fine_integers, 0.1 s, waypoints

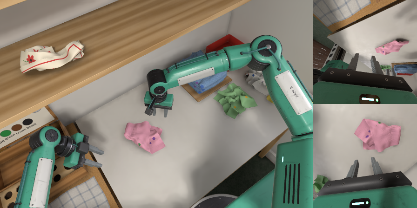R 589 36 142, 0 1 -100, 69 72 0, 39. L 527 343 181, -32 -50 -81, 84 -54 0, 38. Base. Camera 134 279 938, 52 -26 -81, -53 -84 -7
58936,3556,14182,-11744,-29092,-79,3922,52740,34263,18059,23948,13187,-7830,3833,0,0,0

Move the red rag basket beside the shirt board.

57802,-5075,15691,-12587,-28732,-56,3922,52727,34183,18097,24062,13115,-7698,3833,7,6,6
